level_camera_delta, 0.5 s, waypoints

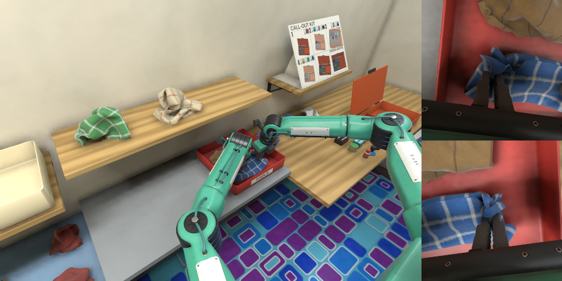R 215 721 803, -14 97 19, 81 0 59, 5. L 99 721 720, -1 95 30, 79 -18 59, 8. Base. Camera 1605, 0 61 79, 100 1 0

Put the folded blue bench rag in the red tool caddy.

R499516500499500499495 L499516501500500501496 B500500500
